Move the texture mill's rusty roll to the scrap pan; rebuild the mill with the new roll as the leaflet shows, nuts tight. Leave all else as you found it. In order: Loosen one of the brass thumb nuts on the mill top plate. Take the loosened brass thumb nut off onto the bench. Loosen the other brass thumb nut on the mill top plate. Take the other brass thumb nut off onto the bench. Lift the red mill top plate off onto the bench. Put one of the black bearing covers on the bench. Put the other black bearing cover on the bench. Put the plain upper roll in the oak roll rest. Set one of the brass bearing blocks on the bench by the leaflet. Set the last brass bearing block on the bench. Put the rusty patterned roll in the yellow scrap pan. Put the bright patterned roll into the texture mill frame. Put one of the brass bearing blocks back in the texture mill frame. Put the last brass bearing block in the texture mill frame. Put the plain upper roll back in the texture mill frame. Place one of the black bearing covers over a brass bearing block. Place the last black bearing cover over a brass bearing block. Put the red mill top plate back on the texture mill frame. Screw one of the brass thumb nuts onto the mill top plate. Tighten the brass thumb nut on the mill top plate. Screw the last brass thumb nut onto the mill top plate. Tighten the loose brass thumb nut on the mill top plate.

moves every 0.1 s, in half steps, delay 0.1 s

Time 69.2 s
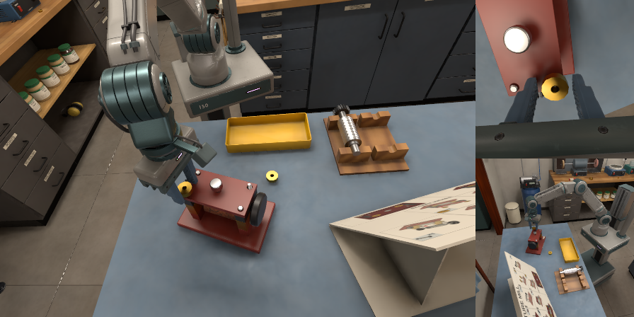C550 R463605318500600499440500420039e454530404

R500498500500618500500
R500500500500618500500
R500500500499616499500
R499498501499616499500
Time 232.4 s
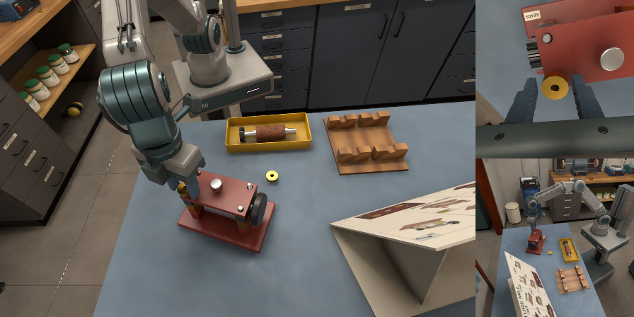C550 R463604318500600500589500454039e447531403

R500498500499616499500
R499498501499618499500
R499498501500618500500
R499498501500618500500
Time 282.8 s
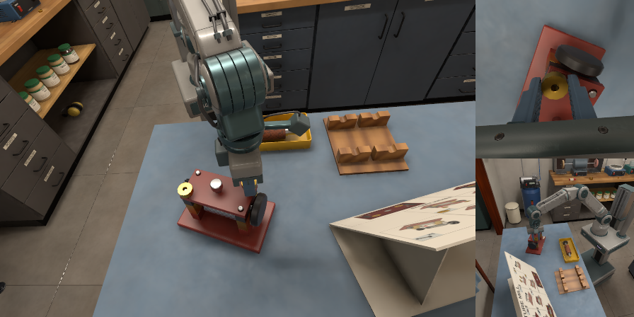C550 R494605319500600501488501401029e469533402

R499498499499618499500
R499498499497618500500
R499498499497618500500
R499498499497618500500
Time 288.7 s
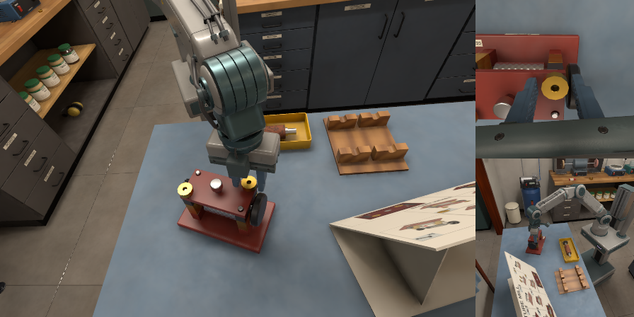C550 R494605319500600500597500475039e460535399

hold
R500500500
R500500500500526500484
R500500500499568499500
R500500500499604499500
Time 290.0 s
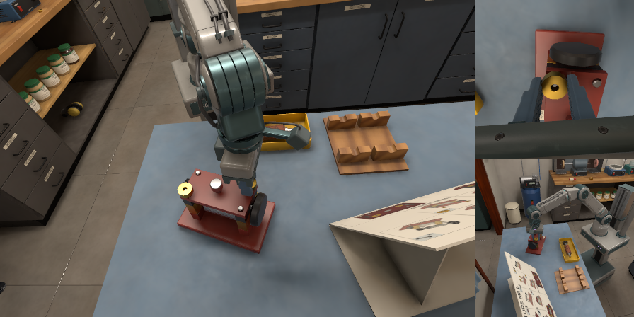C550 R494605319500600501458501409027e471533402

R499498499499618499500
R499498499499618499500
R499498499499618499500
R499498499499618499500
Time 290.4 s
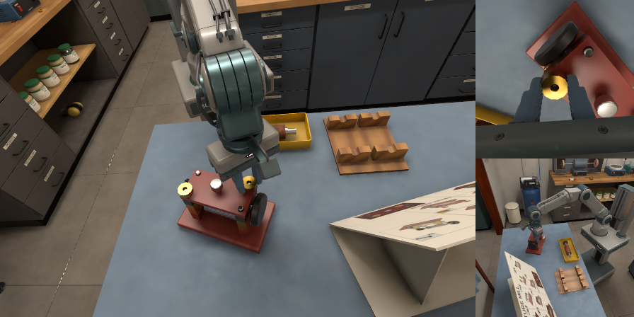C550 R494605319500600500405500469027e475532404

R499498499499618499500
R499498499499618499500
R499498499499618499500
R497498500497618500500
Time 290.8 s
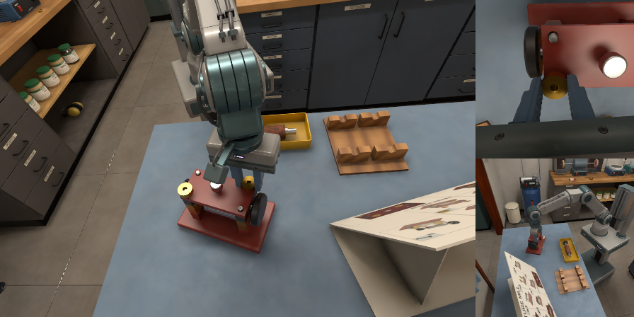C550 R495605319500600501413500549027e480533404

R496498499497618500500
R496498499497618500500
R496498499499618499500
R496498499496618499500
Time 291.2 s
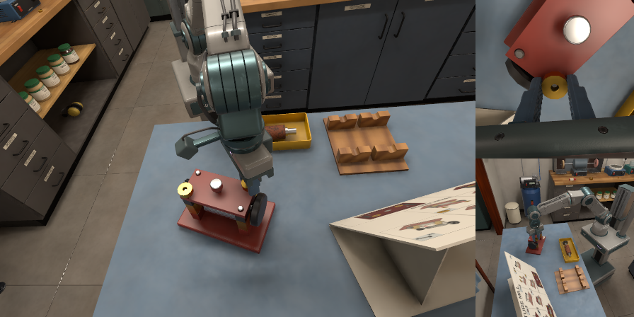C550 R495606319500600501477499597027e485534405

R497496500497618500500
R497496500497618500500
R497496500497618500500
R494496500497592500500
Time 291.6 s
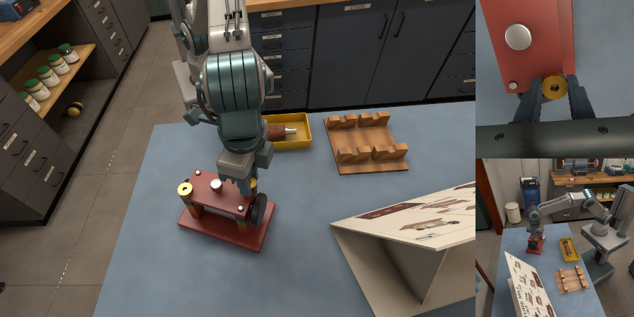C550 R495606319500600500556500583027e489535406

R494496500497548500500
hold
R496496501499502501500
hold
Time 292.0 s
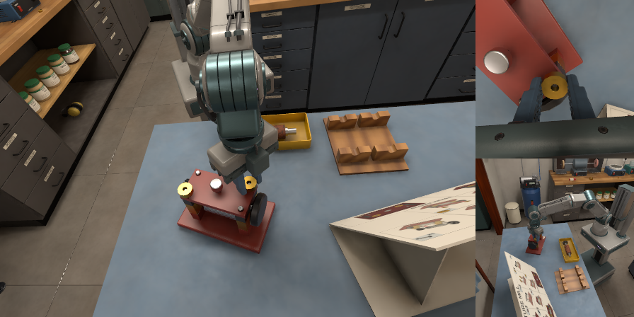C550 R495606319500600500579500561027e491535406

hold
R499498501500500500500
hold
hold
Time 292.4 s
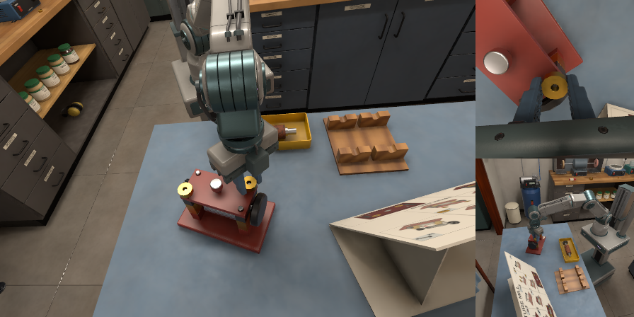C550 R495606319500600500580500561027e491536406

hold
R500500500500500500500
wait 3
R499500501500490500512
R497498500499452501500
R497498500500410503500
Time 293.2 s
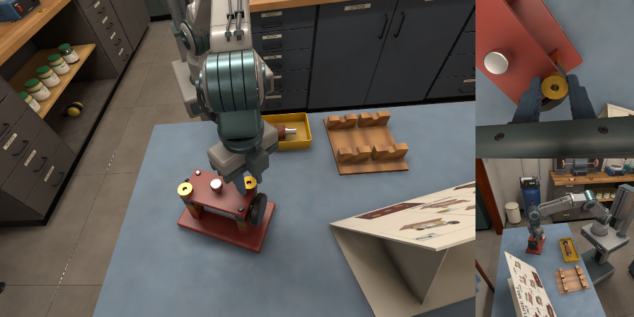C550 R494606319500600500577500564039e490535406

R497498500501386501500
R497500500501382501500
R500500500501382501500
R501500501501382501500
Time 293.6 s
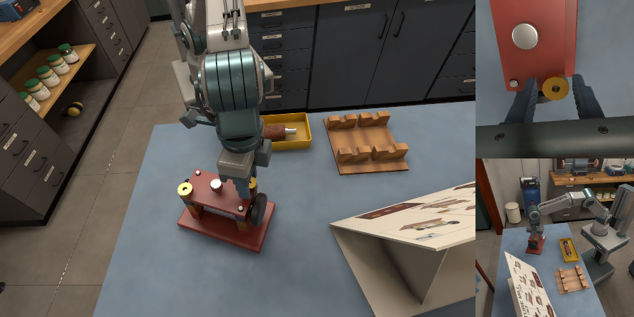C550 R494605319500600499510501600039e485533406

R500500500501382501500
R499500499501382501500
R500500500501382501500
R500500500501384501500
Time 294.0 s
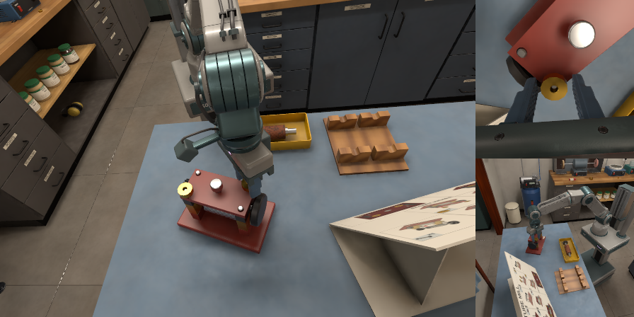C550 R494605319500600500433500574039e480533405

R500500500500384500500
R500500500500382500500
R501500501501382501500
R501500501501382501500
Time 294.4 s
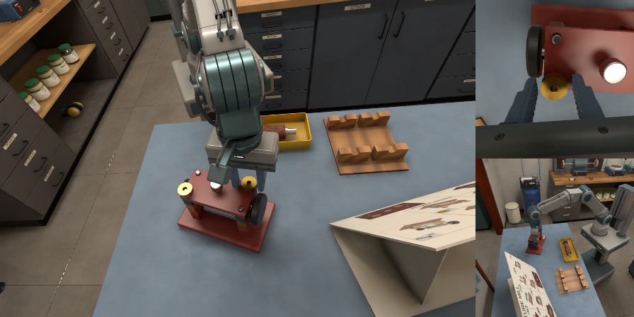C550 R494605319501600500400501502039e475532404

R500500500501382501500
R500500500501382501500
R500500500501384501500
R500500500500384500500
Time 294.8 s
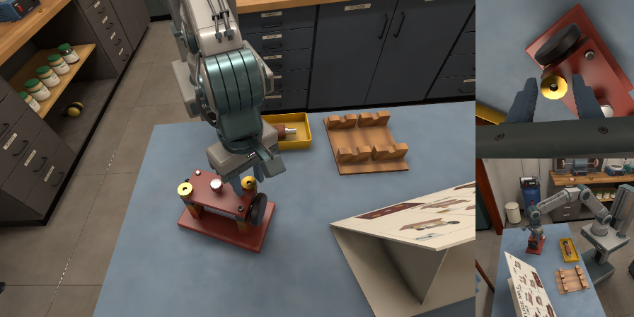C550 R494605319500600500431500428039e471533402

R500500500500382500500
R500500500499382501500
R501500501500382503500
R500500500501382501500
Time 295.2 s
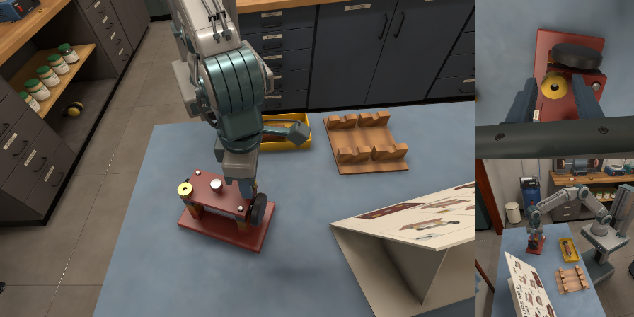C550 R494605319500600500506500400039e466533401

R500500500501382501500
R500500500500382500500
R501500501500382500500
R500500500501390501500
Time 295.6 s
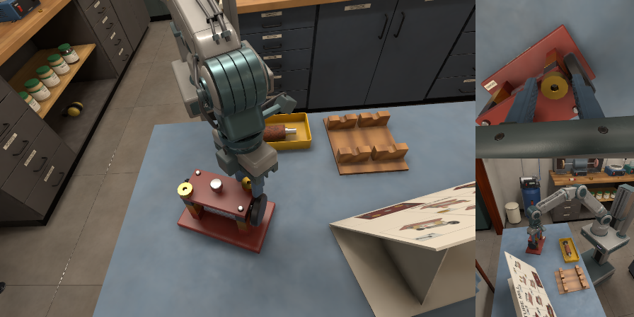C550 R494605319500600500578500437039e462534400

R500502500501430501500
R500500500500472500500
hold
hold
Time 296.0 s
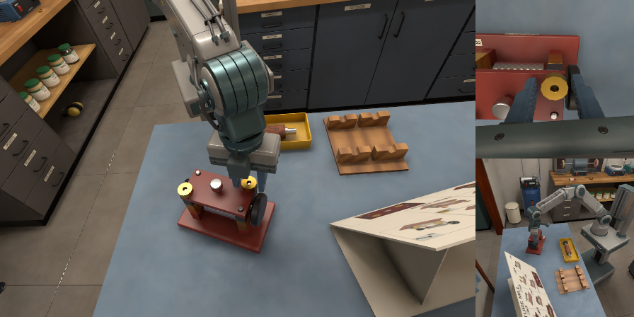C550 R494605319500600500597500474039e460535399

R500500500500500500500
hold
hold
R500500500500546500481
R500500500499592499500
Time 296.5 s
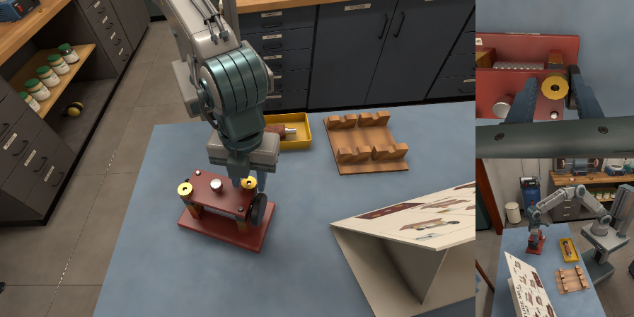C550 R494605319500600500594500465037e460535399

R500500500499616499500
R500500500499618499500
R500500500499618499500
R500500500499618499500
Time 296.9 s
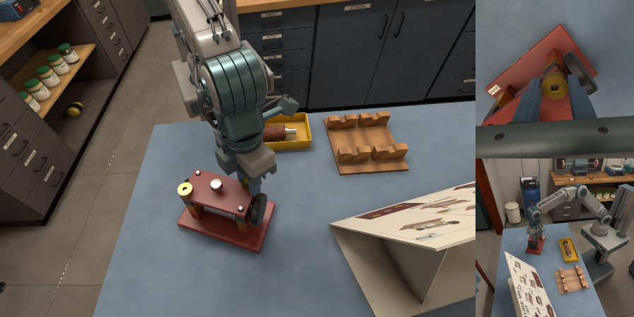C550 R494605319500600500538500408029e465533401

R500498500499616499500
R500498500499616499500
R500498500499618499500
R500498500499618499500
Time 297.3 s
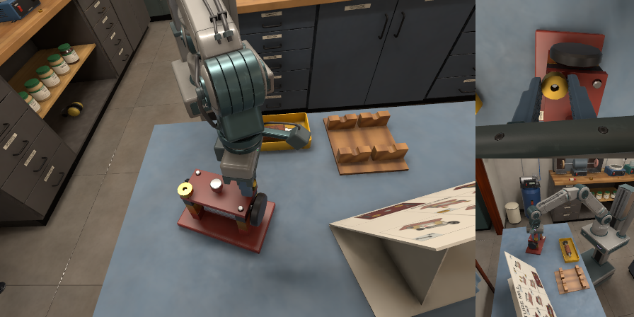C550 R494605319500600500459500409029e470533402

R499498499499618499500
R499498499499616499500
R499498499499618499500
R499498499499618499500
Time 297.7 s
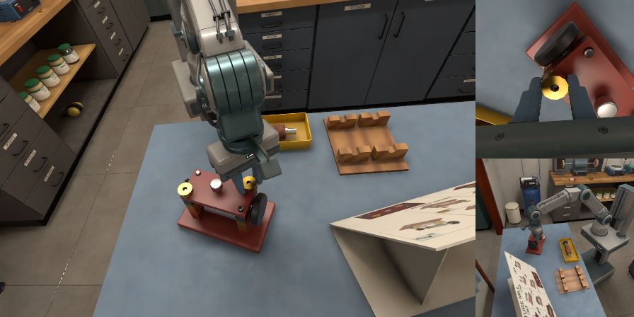C550 R494606319500600500405500468029e474532403

R499498499499618499500
R499498499499616499500
R497498500499618499500
R497498500499618499500
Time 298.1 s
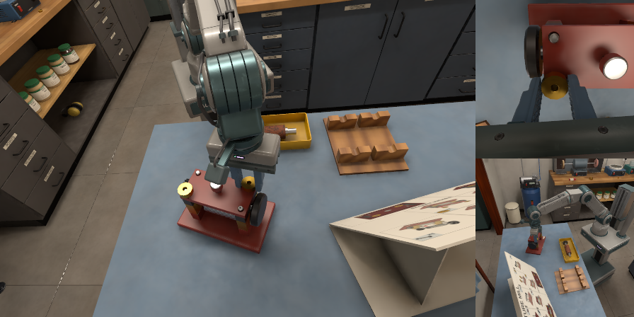C550 R495606319500600500412500548029e479533404

R497498500499618499500
R497498500497616500500
R497498500497618500500
R497498500497614500500
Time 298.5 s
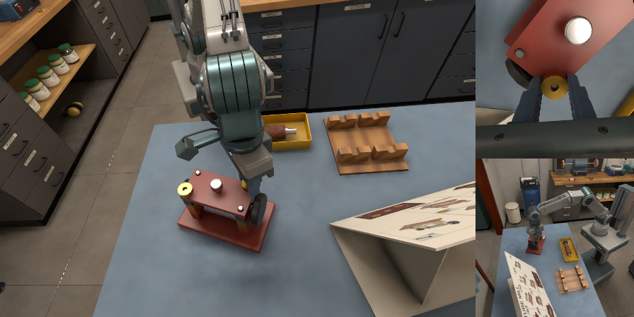C550 R495606319500600500475500597029e484534405

R497498500497596500500
R497498500497576500500
R497498500499554499500
R497498500499536499500
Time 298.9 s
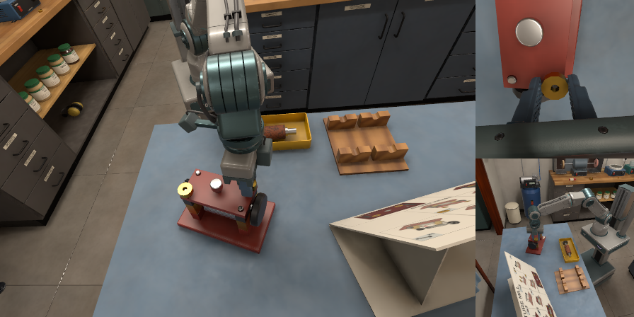C550 R494606319500600500529500596029e487534406

R499498499500522500500
R499498499499514501500
hold
hold
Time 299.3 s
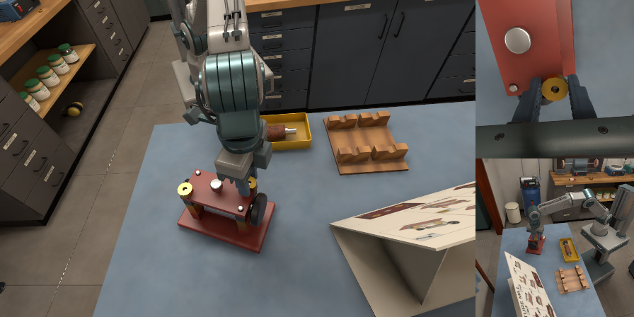C550 R494606319500600500540500592029e488534406

R500498497499512499500
R500498497499524499500
R500498497499542499500
R500498497499552501500
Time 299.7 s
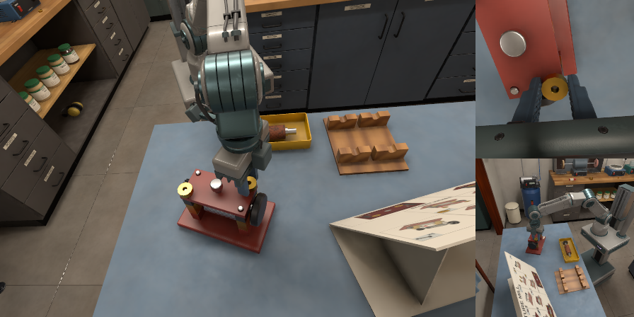C550 R494606319501600500553500584028e488535406

R500498497499546501500
R499498499499534501490
R499498499497522500500
R499498499497514500500
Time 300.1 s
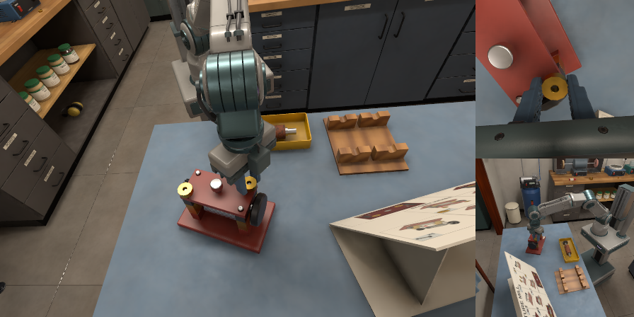C550 R494606319500600500573500569027e490535406

R499498499499508499500
hold
hold
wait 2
R499498499499504501523
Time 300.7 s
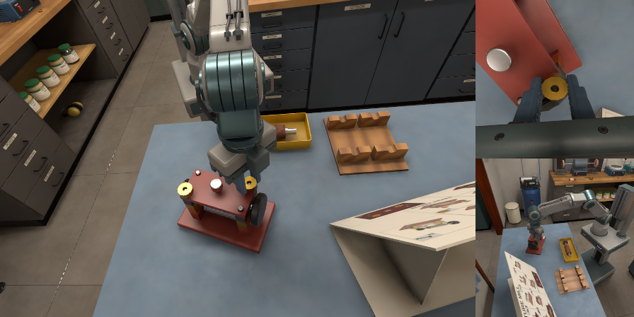C550 R494606319500600500574500567027e490535406

hold
hold
hold
hold
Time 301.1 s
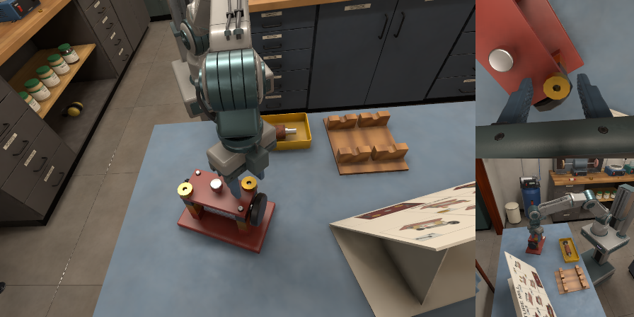C550 R494605319500600499575501566050e490535407

hold
R500478500
R500454500501498499500
R499434501
R499432507500494500500
R496432518500484500500
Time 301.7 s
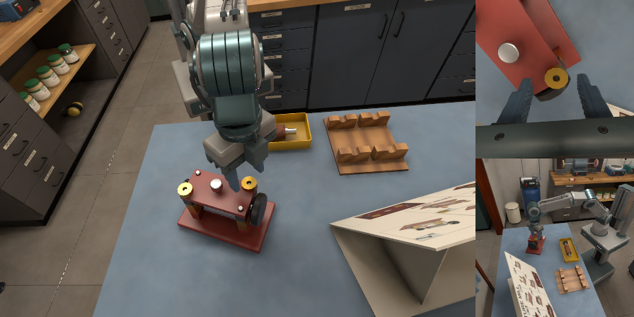C550 R494596319500600500575500567050e489533408

R492434531500470500500
R486440545500456500500
R488450555501446501500
R489460554501448501500
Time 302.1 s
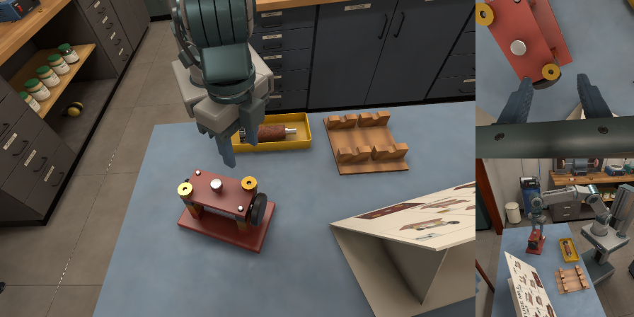C550 R492583326500600499557501582050e485525416

R491470544501456501500
R493484524500474500500
hold
R500500500
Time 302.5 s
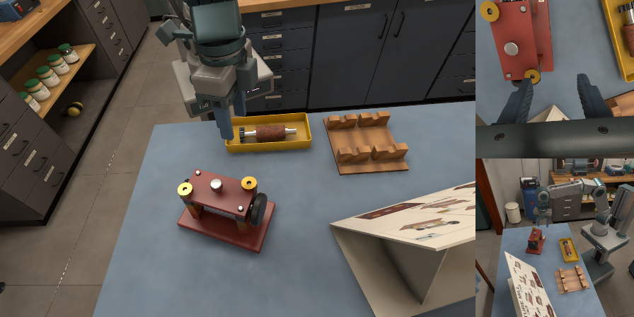C550 R491578334500600499534501594050e482520422

hold
hold
hold
hold
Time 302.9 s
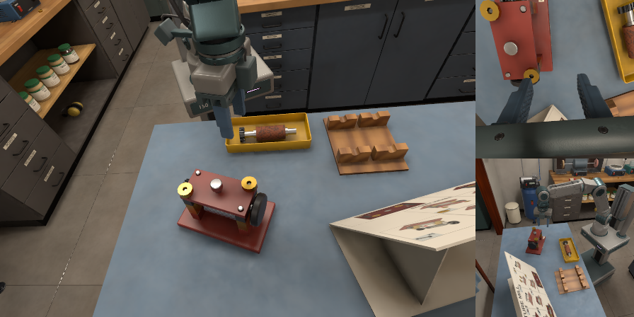C550 R491578333500600499534501594050e482520422

hold
hold
hold
hold
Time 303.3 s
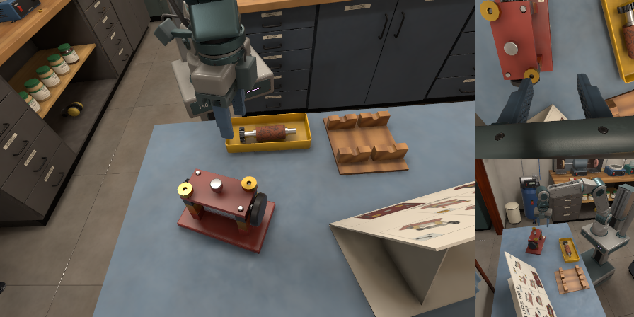C550 R491578333500600499534501594050e482520422

hold
hold
hold
hold
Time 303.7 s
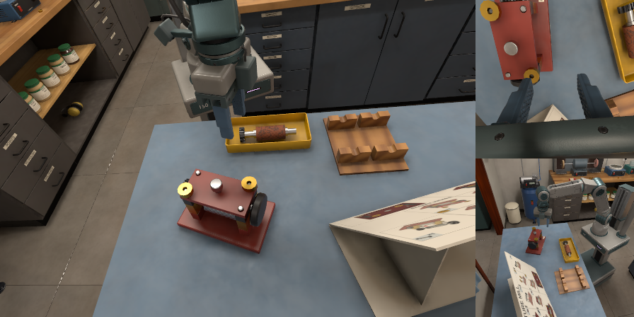C550 R491578333500600499534501594050e482520422

done
